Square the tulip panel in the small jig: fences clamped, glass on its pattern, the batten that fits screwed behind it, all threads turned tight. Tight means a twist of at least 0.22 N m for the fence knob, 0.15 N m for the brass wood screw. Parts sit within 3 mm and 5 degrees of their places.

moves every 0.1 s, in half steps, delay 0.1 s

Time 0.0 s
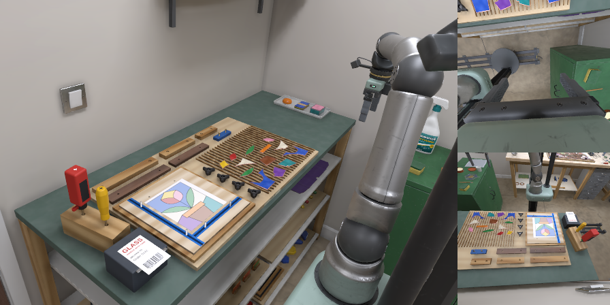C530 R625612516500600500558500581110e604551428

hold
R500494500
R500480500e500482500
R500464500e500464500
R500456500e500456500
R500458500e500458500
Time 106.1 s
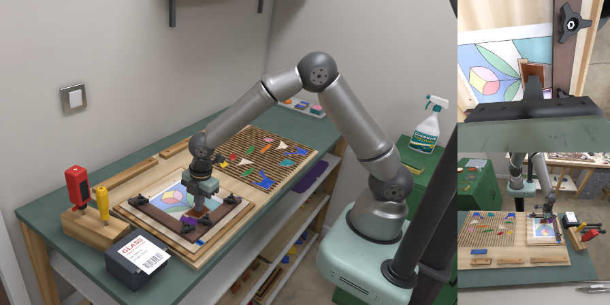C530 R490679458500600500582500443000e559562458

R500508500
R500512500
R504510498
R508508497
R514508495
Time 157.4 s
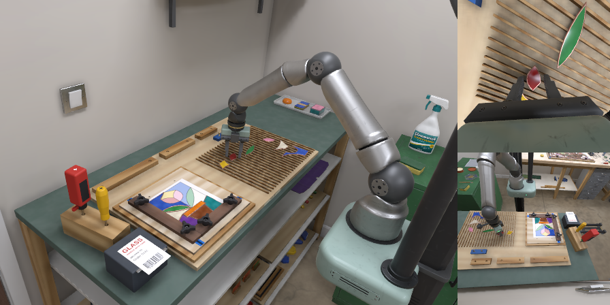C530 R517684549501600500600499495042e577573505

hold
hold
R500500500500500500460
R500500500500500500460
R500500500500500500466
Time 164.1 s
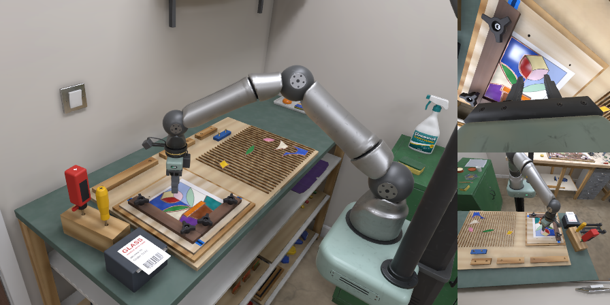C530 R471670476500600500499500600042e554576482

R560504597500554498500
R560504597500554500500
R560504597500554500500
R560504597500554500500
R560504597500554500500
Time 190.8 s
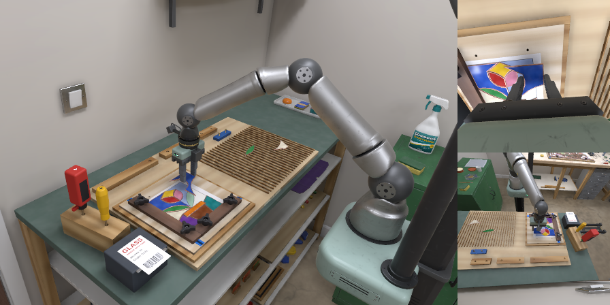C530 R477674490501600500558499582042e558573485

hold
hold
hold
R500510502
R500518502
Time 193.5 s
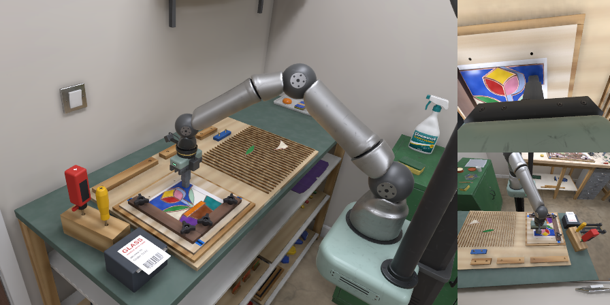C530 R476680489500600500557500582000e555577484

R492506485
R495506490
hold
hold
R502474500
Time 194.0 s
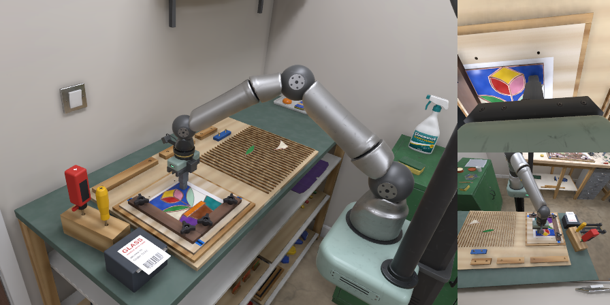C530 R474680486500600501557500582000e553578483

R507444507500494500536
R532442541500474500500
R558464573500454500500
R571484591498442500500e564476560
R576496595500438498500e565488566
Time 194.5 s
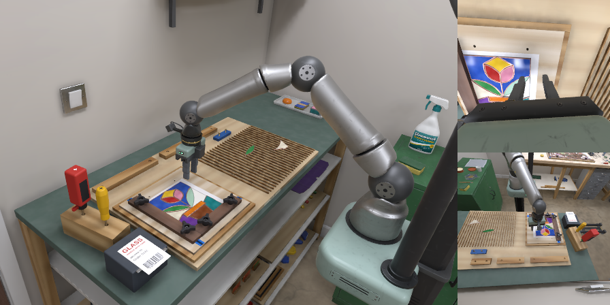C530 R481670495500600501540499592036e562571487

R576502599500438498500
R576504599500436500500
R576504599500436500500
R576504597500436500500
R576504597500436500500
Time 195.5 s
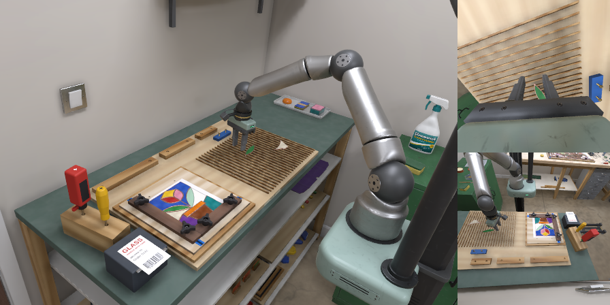C530 R524671549500600500428500569036e599573517

R553524569500454500500
R532536541502472500500
R514526519502488500500
R505508506500496500500
hold
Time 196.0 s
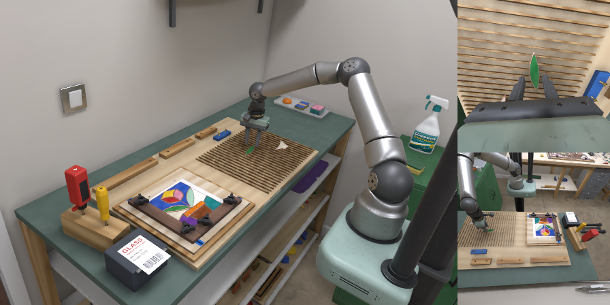C530 R537677566500600500408500539036e608579525

hold
hold
hold
R498516498
R498530498
R498532498
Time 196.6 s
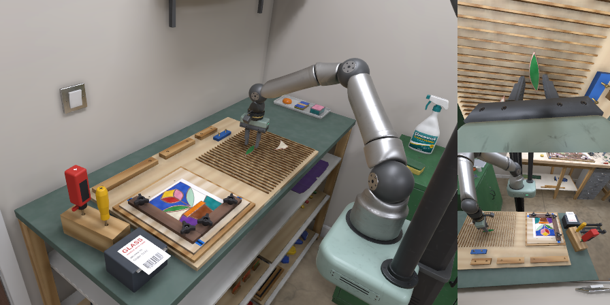C530 R537679565500600500408500538036e607580525

R498528498
R498518498
hold
R500500500
hold
hold
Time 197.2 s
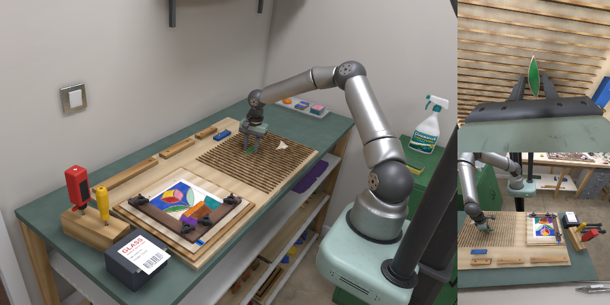C530 R536684565500600500408500538036e606583526

R500500500500500500464
hold
hold
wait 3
R500468498500502500500e509488493
R495438490500508500500e510470483
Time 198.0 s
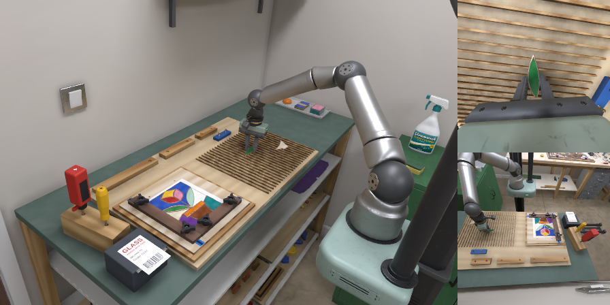C530 R536684565500600500408500538024e606583526

R476438456500538500500e489454467
R452458422500570500500e463448453
R440476401500586500500e448452447
R437490396500592500500e440458446
R437498396500596500500e436466444
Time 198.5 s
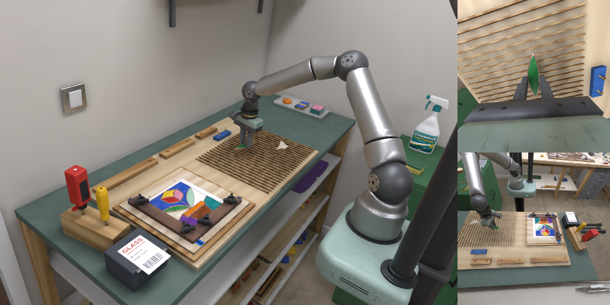C530 R527671550500600500435499576024e600571516

R435498394500596500500e436472442
R437496392498596500500
R437496394498596500500
R437496396500596500500
R435496394500596500500
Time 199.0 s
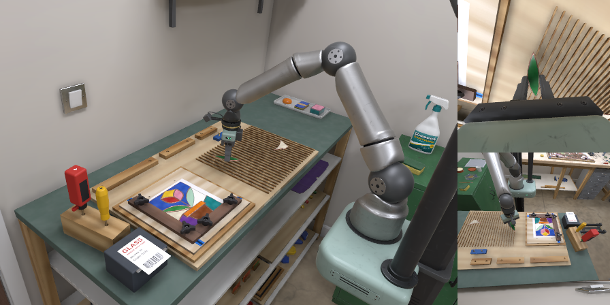C530 R509670521500600500521500598024e583563499

R435496394500596500500
R437498394500596500500
R437500396500594502500e449504437
R442506405500588502500
R462530438500558500500
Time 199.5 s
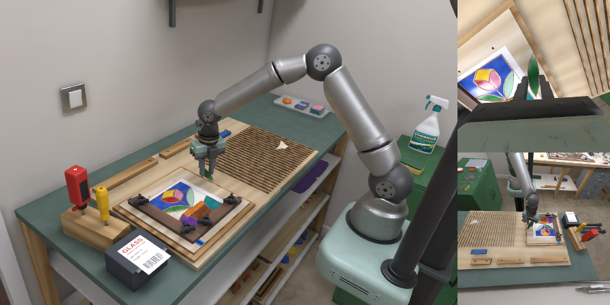C530 R492669491500600500590500543024e567562480

R483548472500526500500
R495536494
R500510500500502502500
R500500500
hold
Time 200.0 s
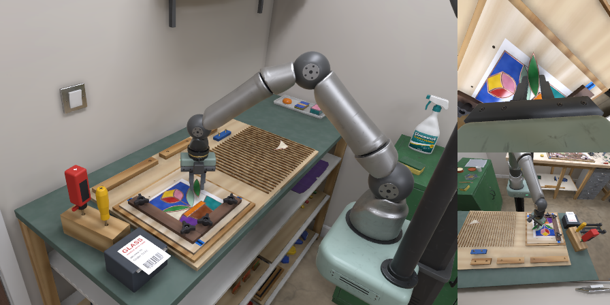C530 R486677482500600500599500516024e560566475

R502502500
R502510498
R500518496
R500520496
R500516498500500498510
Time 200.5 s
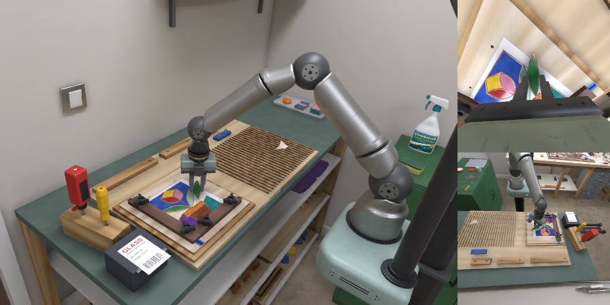C530 R486679482500600501599500516024e559567475

R500508500500500500507
hold
hold
hold
R500492500
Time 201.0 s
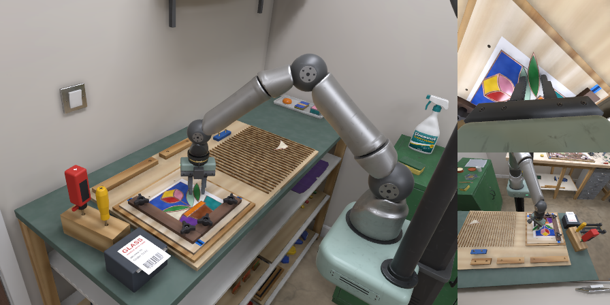C530 R486681482500600500599500516031e558568475

R500486500
R500490502
R500498504
hold
hold
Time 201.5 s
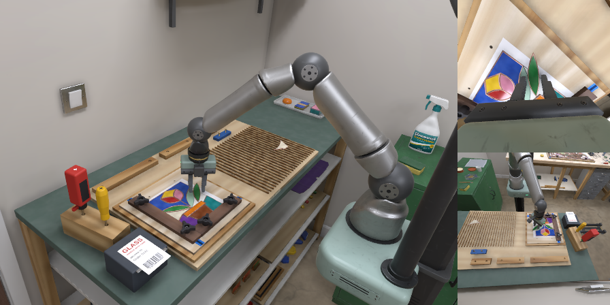C530 R486679482500600500599500516031e559567475

R500500500500500500469
hold
hold
hold
R500502500
R500508500
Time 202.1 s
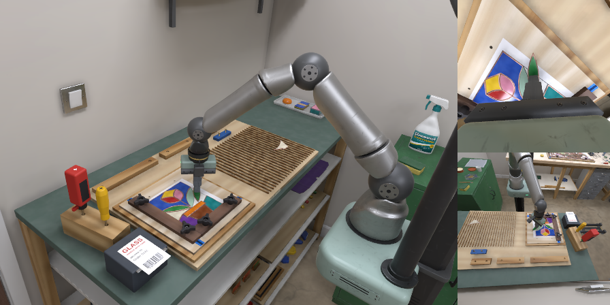C530 R486679482500600500599500516000e559567475

R500512500
R498510496
R495508492
R488508483
R483508474
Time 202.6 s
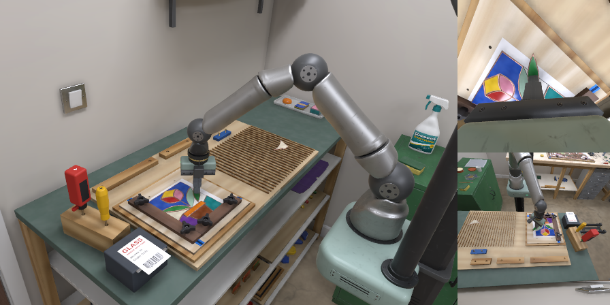C530 R486680482500600501599500516000e558567475

R483508474
R485508475
R490508479
R492508483
R495508488
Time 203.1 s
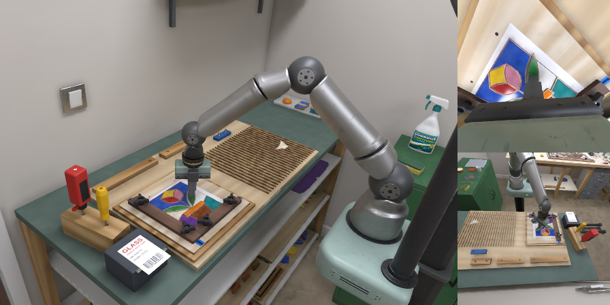C530 R482680476500600501599500516000e555569471

hold
hold
hold
R500476500
R507446505498502498540
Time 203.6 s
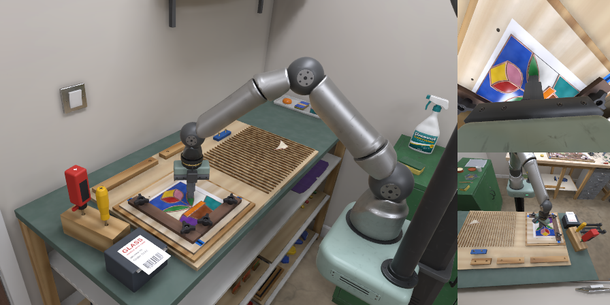C530 R482680475500600501599500516000e555569471

R532440537500506500540
R559458568500510500540e557460528
R575482587500512500514
R580496593500512500500
R582502592500512500500
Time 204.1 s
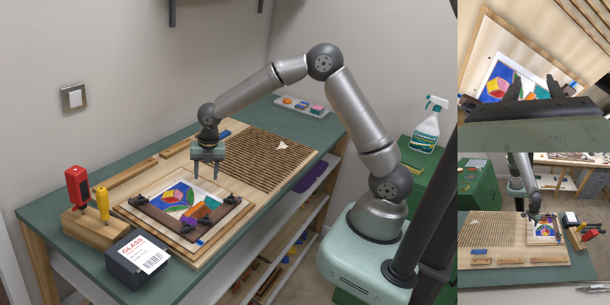C530 R495669490500600500600500509053e567560476

R582502594500512500500
R582502594500512498500
R582502592500512498500
R582502592500512500500
R582502592500512500500e544494536
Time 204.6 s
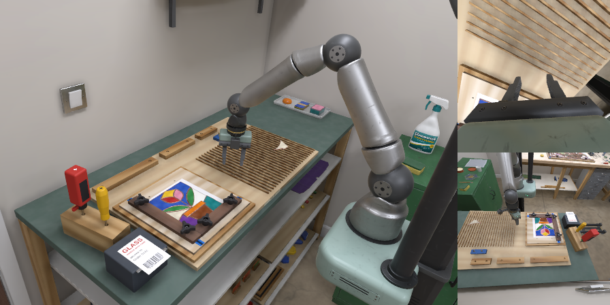C530 R521670519500600500600500496053e583554485

R582504592500512500500
R582504594500514500500
R582502592500514500500
R582502592500512500500
R582504592500512498500
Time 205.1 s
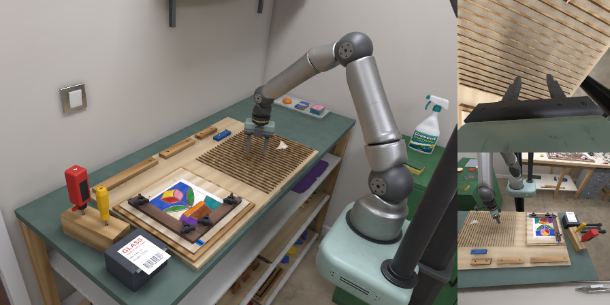C530 R541670542499600500599501484053e591554493

R580502595502512498500
R580502595502512500500e536518541
R582502592500512500500e539522544
R582502592500512500500
R575506587500512500500
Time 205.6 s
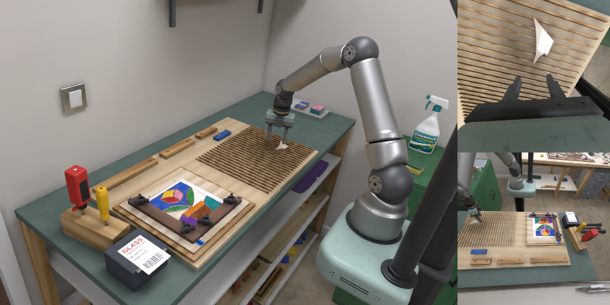C530 R564671569500600500596500473053e601559504

R557522565500508500500
R534536541502506500500
R514526519
R504508504
hold
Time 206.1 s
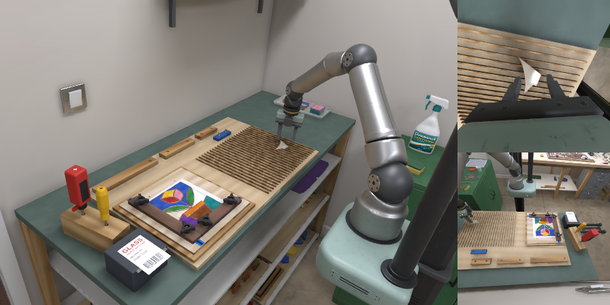C530 R575677581500600500594500467053e605566513

hold
R496514500
R494528499
R494532499500502500500
R498528498
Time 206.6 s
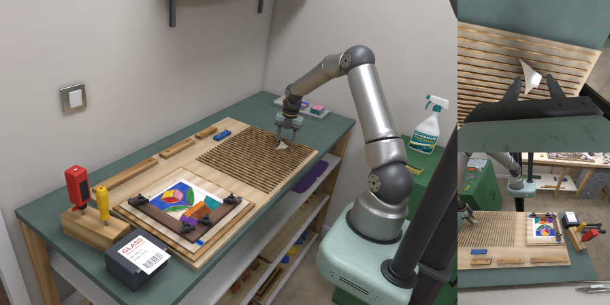C530 R574681581500600500594500467053e604567514

R500518500
R500508500
hold
R500500500500500500460
R500500500500500500460
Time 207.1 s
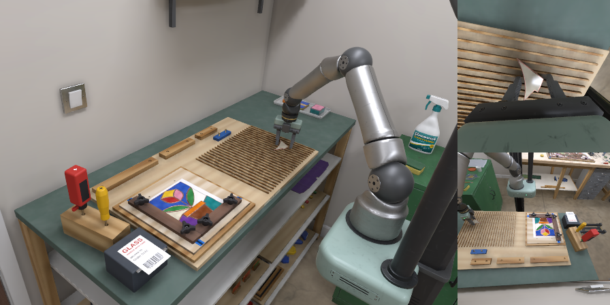C530 R574684581500600501594500466053e603569516

R500500500500500500460
R500500500500500500490
R500500500500500500490
R500500500500500500490
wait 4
R500468498
R493438491500498500500
R468438461500494500500
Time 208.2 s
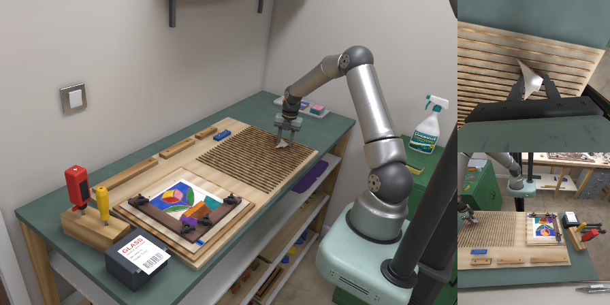C530 R574679581500600501594500466040e604568515

R439458434498490500500e488462457
R423476415498486500500e480468458
R421492409500486500500e472474459
R416498408500486500500
R416498408500484500500
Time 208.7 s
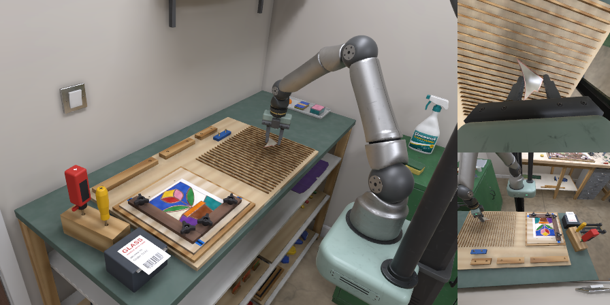C530 R553671558500600501598500478040e597557501

R418498406500484500500
R418498406498486500500
R418496408498486500500
R418496408500486500500
R418498408500486500500
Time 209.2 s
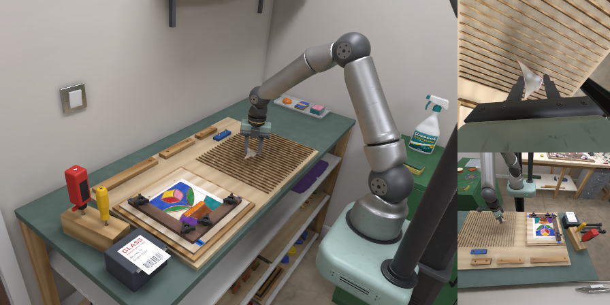C530 R533670534500600500600500491040e589555492

R416498408500484500500e463504476
R416498408500484500500e464508478
R418498408500486500500
R418498408498486500500
R418498408498486500500
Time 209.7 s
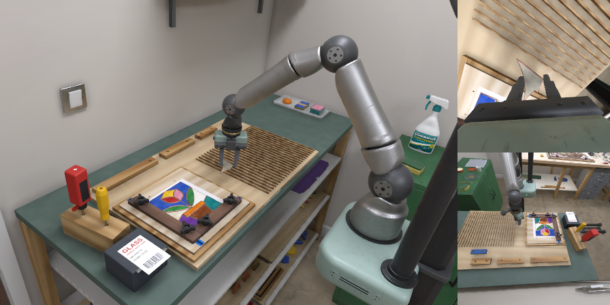C530 R507669506500600500600499507040e576557482

R419502410500486502500
R425508417500486502500
R452530444500490500500
R480548476
R493534495
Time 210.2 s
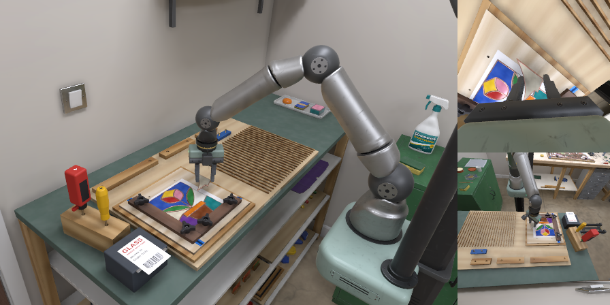C530 R492674488501600500599499517040e565562477

hold
hold
hold
hold
R500510500
R498520500
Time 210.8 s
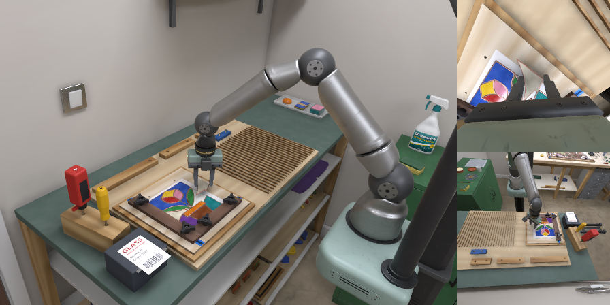C530 R492677488500600500599500517040e563564477

R498522500500498500500
R500516500500498500510
R502508500500500500507
hold
hold
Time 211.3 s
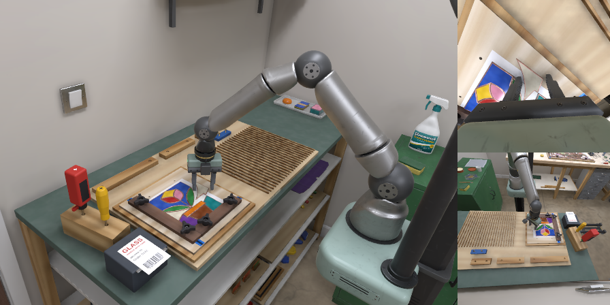C530 R491681488500600500598500518048e561566478

R500500502
R500492502
R500486500
hold
hold
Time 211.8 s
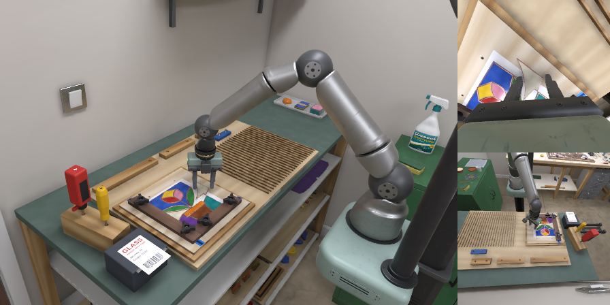C530 R491679488500600500598500518047e562565477

R500500500500500500460
R500500500500500500460
R500500500500500500460
hold
hold
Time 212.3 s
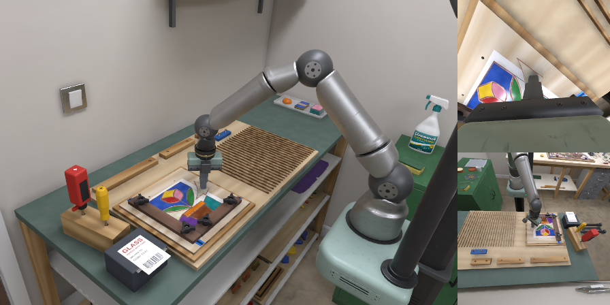C530 R491679488500600500598500518000e562565477

hold
R500502500
R500506500
R500512500
R500510496
R499508492
R498508482e498502500
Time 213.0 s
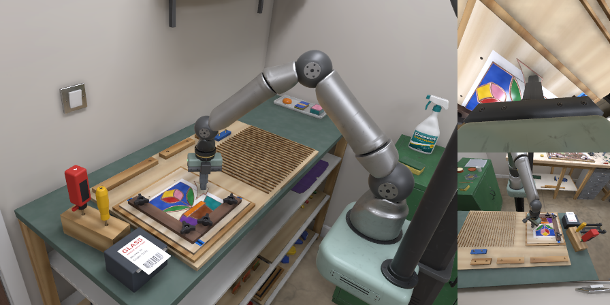C530 R491680488500600500598500517000e561565477

R497508472
R497508468
R497508466
R497508470
R498508476
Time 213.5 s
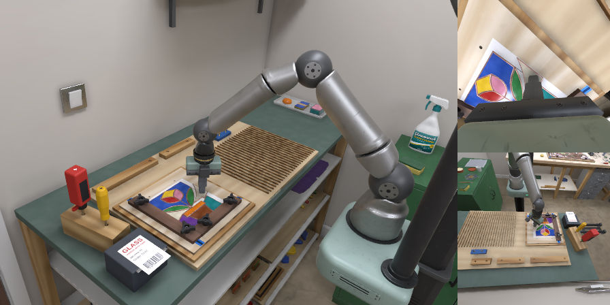C530 R491680482500600500598500517000e561565475

R496508480
R496508482
R499508486
hold
hold
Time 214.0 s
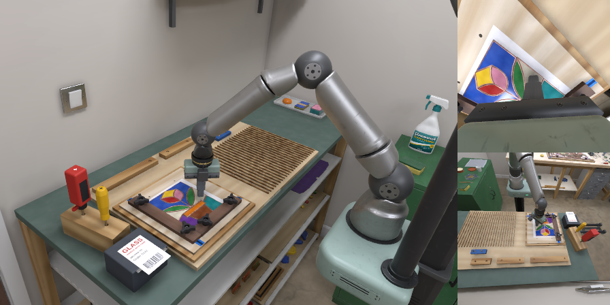C530 R490680478500600500598500517000e560565473

hold
R500478498
R498450504500502500540
R488442539500512502540
R476456577498522504540
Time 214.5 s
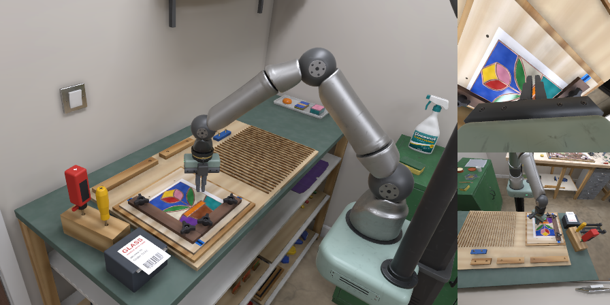C530 R489673479500600501599500516021e562563472

R468478600498530504540
R467492608500532504540
R465500612500534504536
R465502614501534506500
R467500612501532506500e482550546
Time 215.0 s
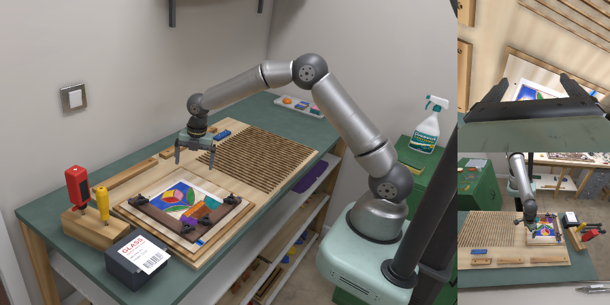C530 R480669508496600500599504486110e560569481

R467500612503532506500e480558546
R465502612503534506500
R467500610502532504500
R468500606502530504500
R470500598505528506500
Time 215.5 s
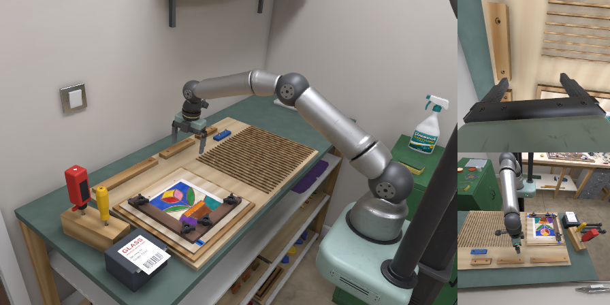C530 R471669539493600503589508456110e554587493

R475500575505522506500
R483498550505516506500
R491498527
R495498509
hold
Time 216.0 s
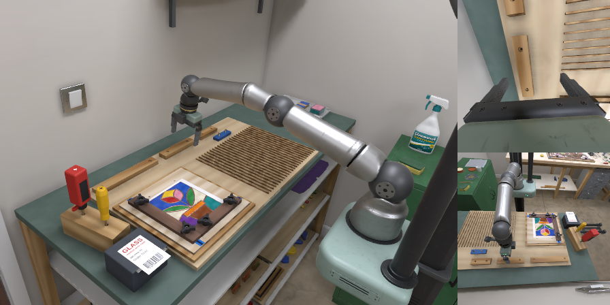C530 R467669554490599507581513443110e548608499

hold
R500520500
R500540500
R498550500498500498500
R498550498
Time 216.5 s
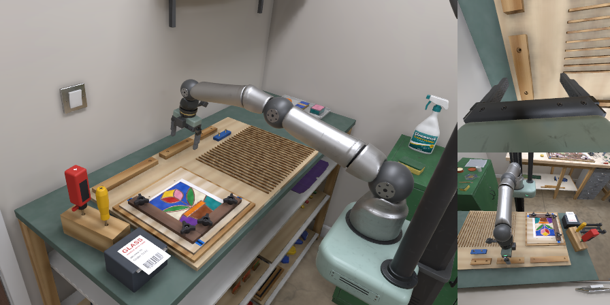C530 R466674554490599507581512443110e548609499

R500544498
R500530500
R500516502
R500508500
hold
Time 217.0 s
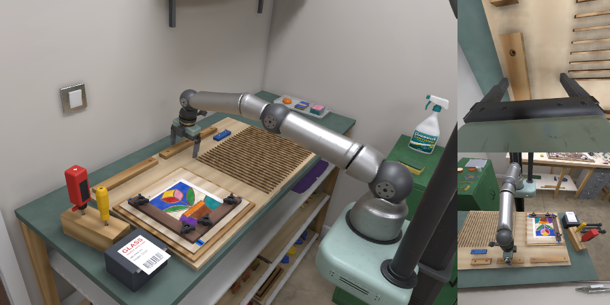C530 R466683553491599507582512443110e547615500

hold
hold
R500500500500500500468
hold
hold
